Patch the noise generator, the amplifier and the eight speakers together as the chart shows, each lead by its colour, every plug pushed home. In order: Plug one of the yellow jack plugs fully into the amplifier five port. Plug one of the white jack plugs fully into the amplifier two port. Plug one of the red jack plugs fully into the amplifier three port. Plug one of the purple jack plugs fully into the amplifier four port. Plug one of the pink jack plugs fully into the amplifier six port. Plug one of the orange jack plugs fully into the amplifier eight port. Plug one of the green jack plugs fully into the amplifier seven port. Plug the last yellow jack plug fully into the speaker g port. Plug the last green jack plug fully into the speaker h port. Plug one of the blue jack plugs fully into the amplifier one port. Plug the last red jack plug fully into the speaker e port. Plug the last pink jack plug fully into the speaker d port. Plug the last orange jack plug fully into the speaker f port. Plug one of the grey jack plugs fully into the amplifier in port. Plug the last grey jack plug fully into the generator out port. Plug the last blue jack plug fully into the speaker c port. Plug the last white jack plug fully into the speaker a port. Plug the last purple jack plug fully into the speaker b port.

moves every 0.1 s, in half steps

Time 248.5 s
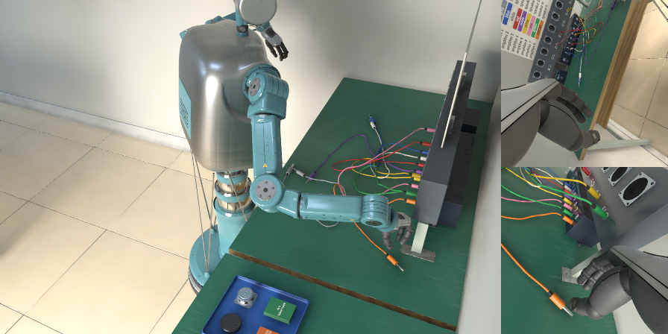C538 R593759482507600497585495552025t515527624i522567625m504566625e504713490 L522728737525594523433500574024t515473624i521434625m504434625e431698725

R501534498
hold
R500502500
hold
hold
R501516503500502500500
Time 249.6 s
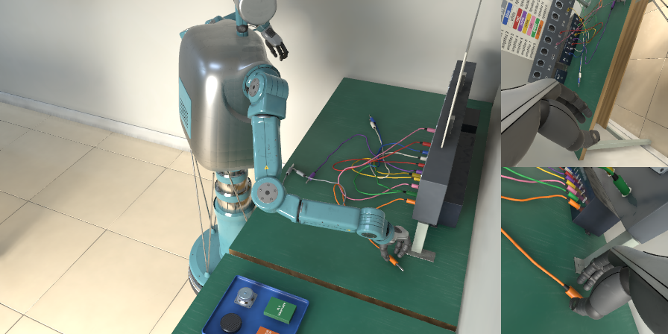C538 R594772483506600497588496547025t515527624i522567625m504566625e504717493 L522728737525594523433500574024t515473624i521434625m504434625e431698725

R500518500
R500516500
R500510500
R500504500
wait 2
Rt500504500i500497500m500495500
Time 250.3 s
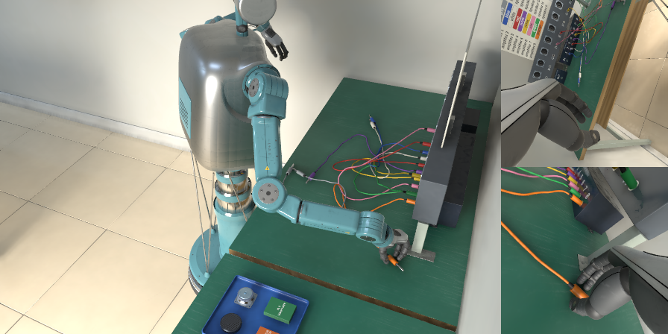C538 R594775483507600496588496547025t515527624i522567625m504566625e505718494 L522728737525594523433500574024t515473624i521434625m504434625e431698725

hold
Ri500496500m500495500
Rt500505500i500496500m500495500
Ri500496500m500495500
Rt500505500i500496500m500495500
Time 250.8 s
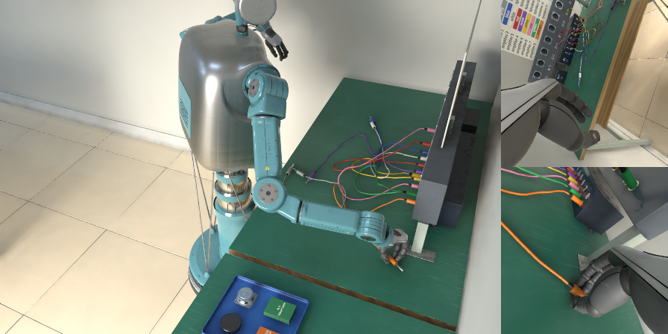C538 R594775483506600496588496547015t515530624i522561625m504559626e505718494 L522728737525594523433500574024t515473624i521434625m504434625e431698725

Rt501505500i500496500m500495500
Rt501506500i500496501m500499500
Rt501501499i500496500
Ri500495500
Rt501507498i499497498m500496498
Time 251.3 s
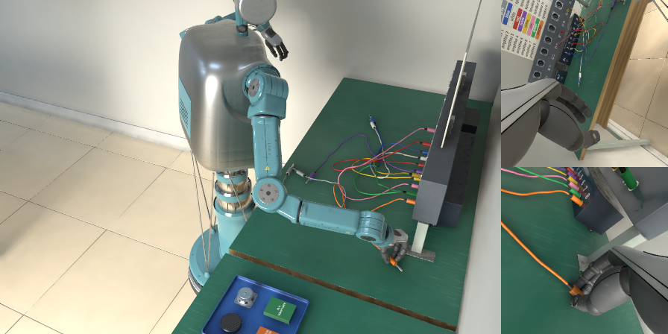C538 R594775483507600496588496547011t515531625i522557626m504557626e505718494 L522728737525594523433500574024t515473624i521434625m504434625e431698725

Rt501515496i499493497m500494498
Rt502522494i499490496m500493498
Rt502522493i499489496m500493497
R500494500
R500474500i499488495
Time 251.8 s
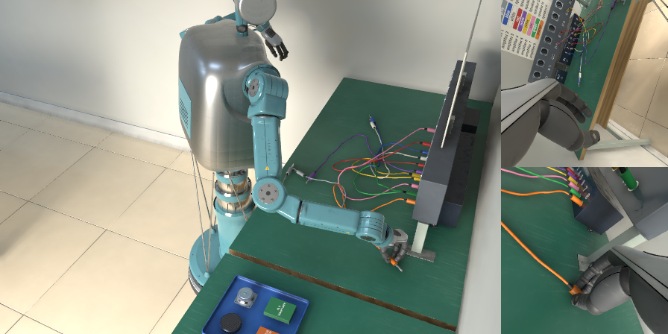C538 R594775484507600496588496547008t515534624i521556625m504556626e504718494 L522728737525594523433500574024t515473624i521434625m504434625e431698725

R500450500
R499430502
R484418513500496500500
R457412535500488500500
R438412558500482500500
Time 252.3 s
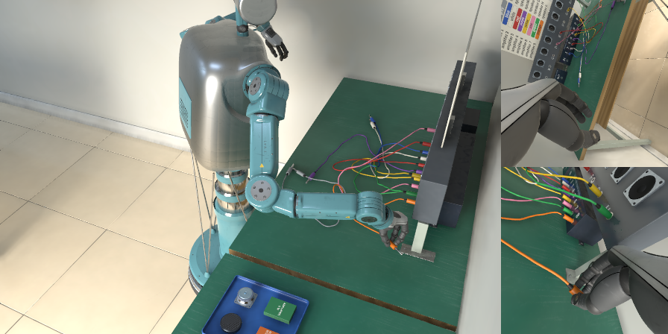C538 R590756487507600496587496550008t515533624i521556625m504556626e498713490 L522728736525594523433500574024t515473624i521434625m504434625e431698725

R434414576502478501500
R449418590502476501500
R476418600502474501500
R505426608502474501500
R529442617502474501500
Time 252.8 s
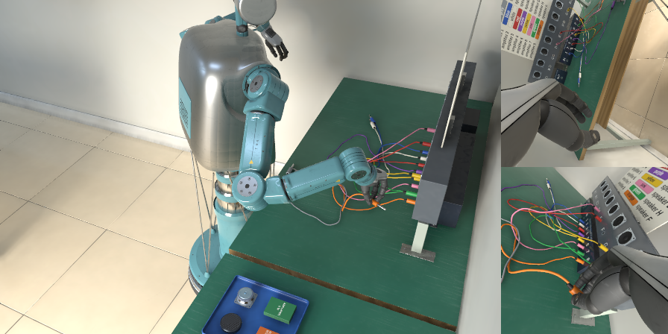C538 R581735510508600498574496567008t515533624i521556625m504556626e494709488 L522728737525594523433500574024t515473624i521434625m504434625e431698725

R548466623500476500500
R562486621500476500500
R566500616502476501500
R565504607503478499500e614428485
R558506596503480499500e608412491
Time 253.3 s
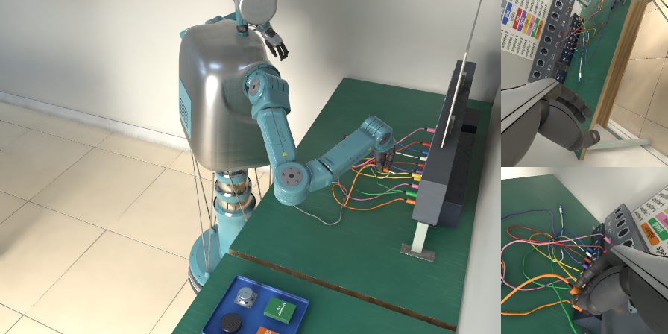C538 R595731541507600499558496581008t515533624i521556625m504556626e521696482 L522728736525594523433500574024t515473624i521434625m504434625e431698725

R545504574501486498500e588416499
R534504551501490498500e562446506
R530504539503492499500e546500519
R530502539503492499500e539550532
R531504542501492498500e539574544
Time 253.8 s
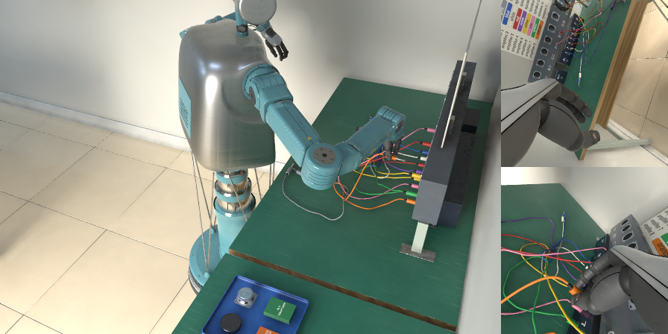C538 R604732556508600500549496587008t515533624i521556625m504556626e538689486 L522728736525594523433500574024t515473624i521434625m504434625e431698725

R546512538501492498500e544574555
R563518532501490498500
R565522515
R556522497500496500500t501519493m501492496
R533516491
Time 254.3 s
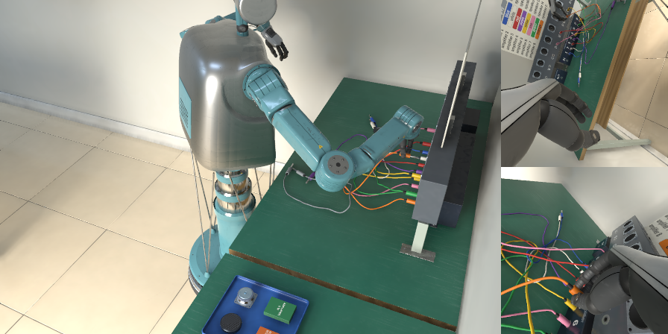C538 R619736561508600501543496590008t514533624i521556625m504556626e549702499 L522728737525594523433500574024t515473624i521434625m504434625e431698725

R513506494
hold
R500500500
hold
R503500499
R510498497500498500500
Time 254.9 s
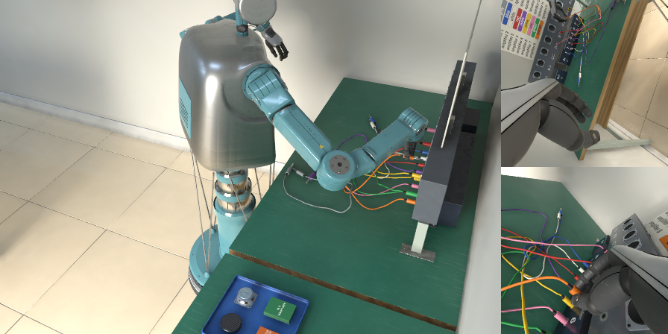C538 R620737561508600501543496590008t514533624i521556625m504556626e550703500 L522728737525594523433500574024t515473624i521434625m504434625e431698725

R516498497
R517500496
R513500494
R511500493
R510498495
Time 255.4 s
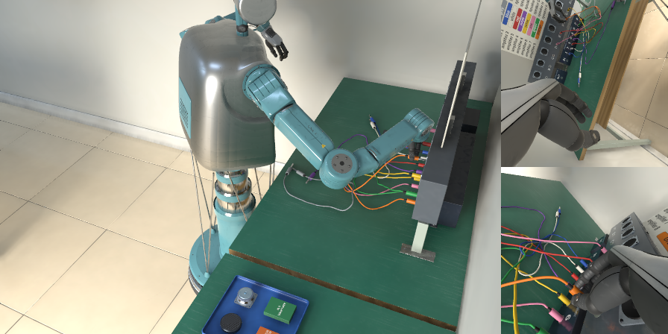C538 R624737559508600501542496590008t514533624i521556625m504556626e552703502 L522728737525594523433500574024t515473624i521434625m504434625e431698725

R508500496
R503500499
hold
hold
R508500496
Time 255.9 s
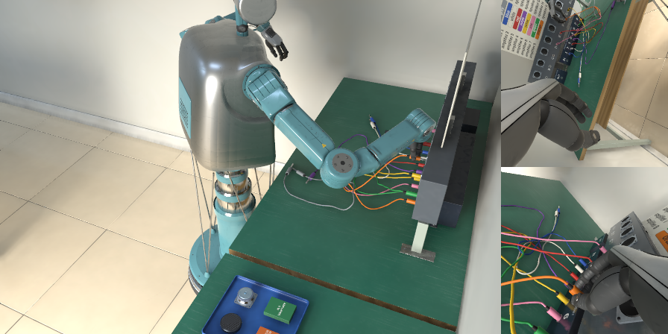C538 R625737559508600501542496590008t514533624i521556625m504556626e552703502 L522728737525594523433500574024t515473624i521434625m504434625e431698725

R513500494499500502500t502522492i499487494m500491495
R515500495494500504500t503523492
R514500497485500507500
R513500500475500510500t502523492
R512502502468500512500
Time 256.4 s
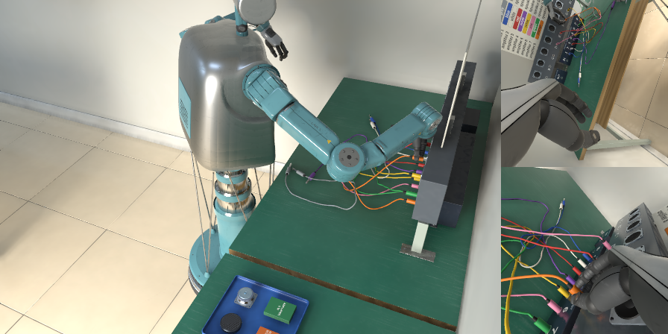C538 R627737558502599489542510590007t515534625i521556625m504556625e557702507 L522728737525594523433500574024t515473624i521434625m504434625e431698725

R509502503467500513500
R506500502470502512500
R504500500480502508500
R503500499
hold
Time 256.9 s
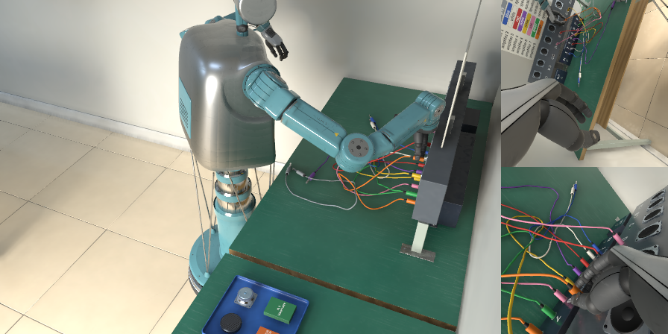C538 R628737558494596472541528587007t515534625i521556625m504556625e564699514 L522728737525594523433500574024t515473624i521434625m504434625e431698725

hold
Rt500512497i499493498m500495498
R500500500t501500500i500500501m500499500
Rt500499500i500501500m500501500
Rt500499499i500502499m500502499
R496500500499498491500t500499499i500502499m500502499
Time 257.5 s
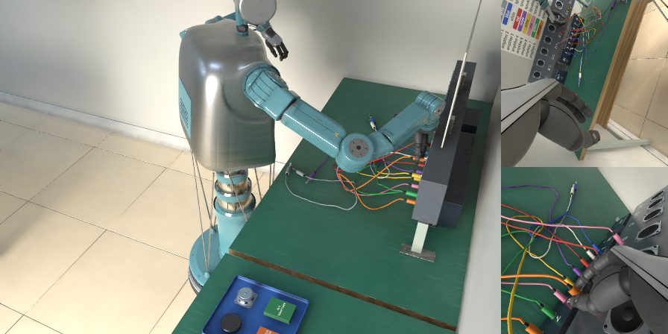C538 R628737558494596472541528587011t515531625i521558625m504557625e564699514 L522728737525594523433500574024t515473624i521434625m504434625e431698725

R489502502501496481500t500498500i500503500m500503500
R479502505502494471500t500496500i500504500m500504500
R476502506504494467500t500497500m500504500
R476504508502494465500t501500500m500503500
R476504508503496463500t500502500i500502500
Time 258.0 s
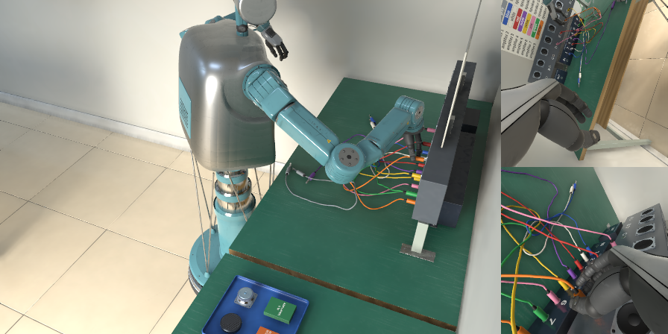C538 R624738560520594473542516589019t515528624i521562625m503562625e555701504 L522728737525594523433500574024t515473624i521434625m504434625e431698725

R474504507503498463500
R476504506502498465500t500501500
R478504507503498469500m501501500
R483502506503498475500
R490502503501498485500
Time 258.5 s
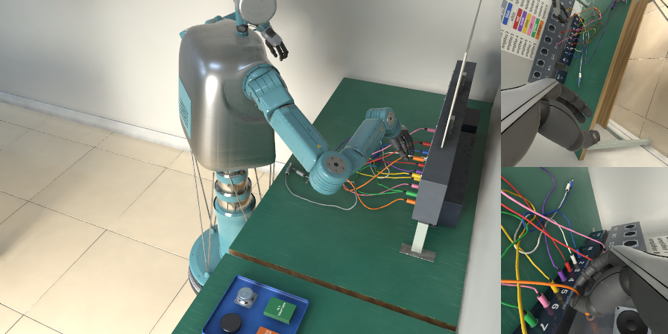C538 R619738562547585476543501590019t515530624i521563625m504563625e544701494 L522728737525594523433500574024t515473624i521434625m504434625e431698725

hold
hold
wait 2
Rt500503500i500499501m500498500
Rt500505500i500497501m500495500
Rt500505500i500496500
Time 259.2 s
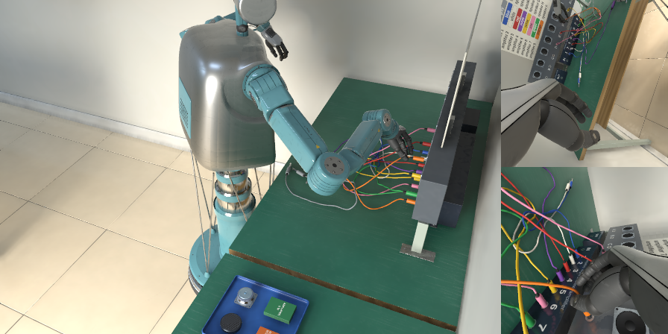C538 R619739562549584476543500590015t515532624i521563626m504562625e543701494 L522728737525594523433500574024t515473624i521434625m504434625e431698725

Rt500505500i500494500m500495500
Rt500505500i500494500m500495500
Rt500505500i500495500m500495500
Rt500505500i500493500m500495500
Rt500505500i500494500m500495500
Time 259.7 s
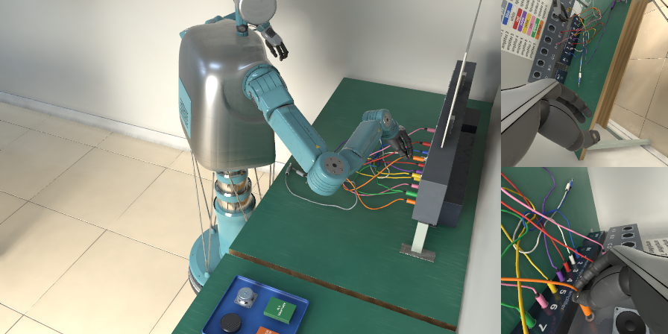C538 R619738562549584476543500590002t515538625i521555626m504554625e543701494 L522728737525594523433500574024t515473624i521434625m504434625e431698725

R503500499t500507500i500493499m500495500
R510500495t500508499i500493498m500500499
R521500491t500511496i499491497m500497498
R529500485t500511496i498491497m500496498
R535500481
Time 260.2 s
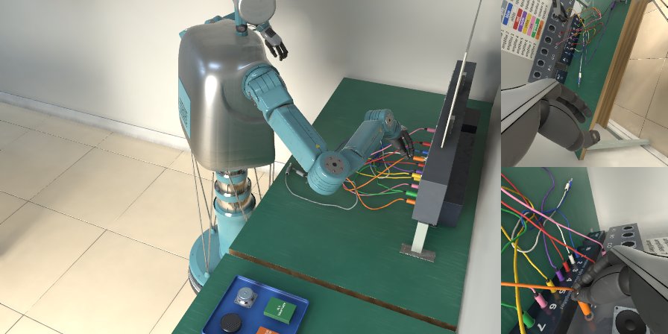C538 R621738561548584477542500591000t518540625i522551626m504552625e544701494 L522728737526594523433500574024t515473624i521434625m504434625e431698725

R541502477
R543502476
R532502482
hold
hold
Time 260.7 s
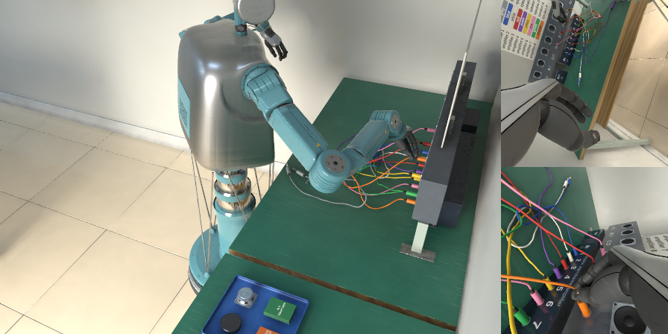C538 R624738560548585478542500591000t518540625i521551626m505549624e545700495 L522728737526594523433500574024t515473624i521434625m504434625e431698725

hold
hold
hold
R512502490499502497500t498509497m500500501
R503500499498500499500t498502498i500499499m499505501
R502502501t498492499i500509500m499513501
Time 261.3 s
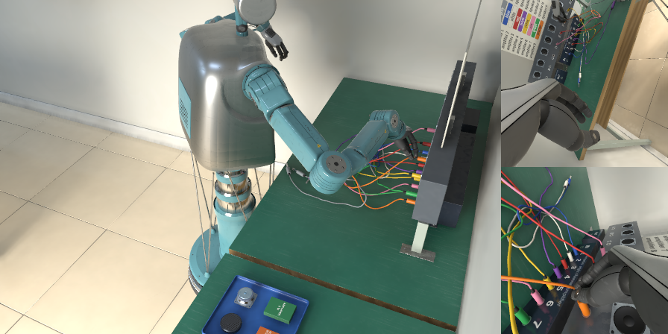C538 R623738560548585477542500591000t517540625i521551626m504550624e545700495 L522728737525594523433500574024t515473624i521434625m504434625e431698725

Rt498488499i500513499m500515501
R503500499500500500500t497488500i500517500m500512501
Rt497490500i500511499
Rt499496500i500504500
R500498500t500499500m500501500
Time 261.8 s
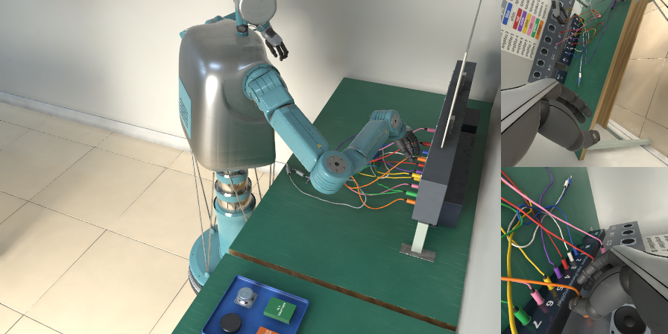C538 R624738560548585477542501591026t515526624i521567625m504566625e545700495 L522728736525594523433500574024t515473624i521434625m504434625e431698725

R495486502t500501500i500499500
R489470507
R479458509t500501500
R472454513
R461454520
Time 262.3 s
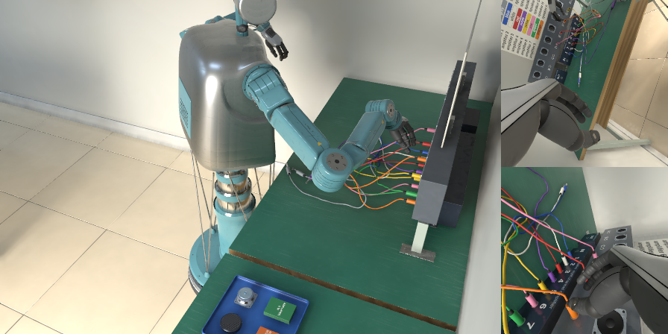C538 R619729563548585477542501591024t515527624i521567625m504566625e546698494 L522728737525594523433500574024t515473624i521434625m504434625e431698725

R453456523
R456462522
R466472517
R482486508
hold
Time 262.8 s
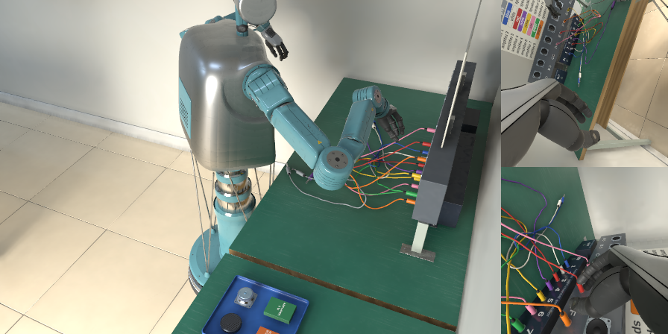C538 R610722567548585477542501591024t515527624i521567625m504566625e546696493 L522728737525594523433500574024t515473624i521434625m504434625e431698725

hold
hold
B500501498
B499503494
B497506487
B495509480
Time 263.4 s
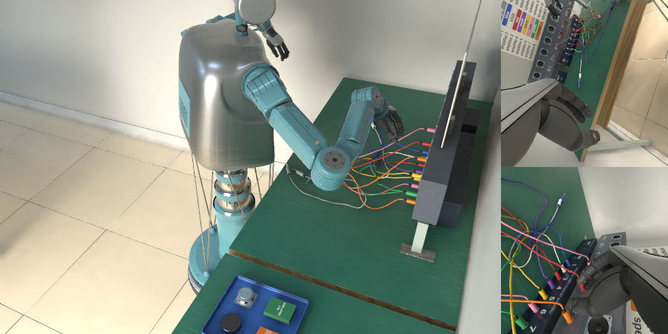C538 R609722565547585476544501590024t515527624i521567625m504566625e543696493 L524728736526594523434500576024t515473624i521434625m504434625e433698727

B494513474
B493516467
R499500502 B492519461
B491522455
B490525449
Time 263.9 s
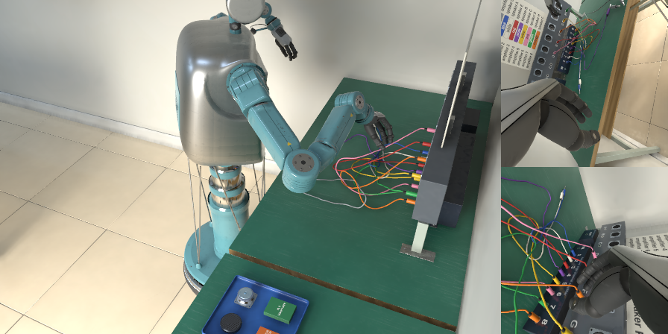C538 R596722555544585470555501583024t515527624i521567625m504566625e522696492 L535728736528594519445500584024t515473624i521434625m504434625e443698738

B488528444
B487530439
B487532434
B487534430
B486536427
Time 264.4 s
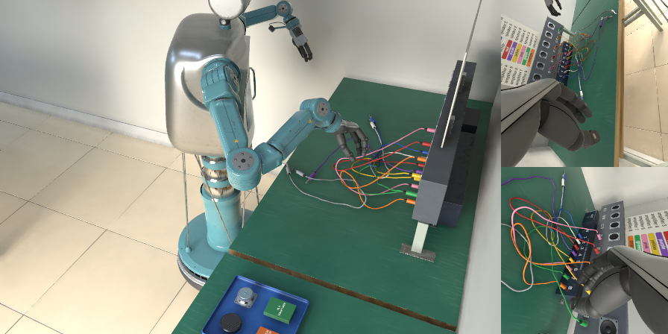C538 R570722541536585461573500568024t515527624i521567625m504566625e483696497 L553728731532594512466500594024t515473624i521434625m504434625e465698755

B485537424
B485539421
B485540419
B485541417
B484541416
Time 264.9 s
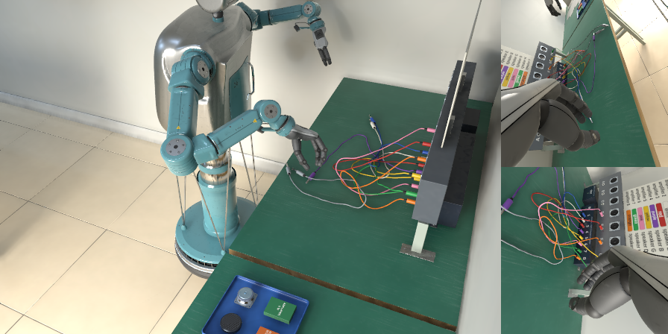C538 R534722533522585452590500543024t515527624i521567625m504566625e438696517 L575728719534594502496500600024t515473624i521434625m504434625e497698768

B484541416
B484541416
B484541417
B485541418
B485540420
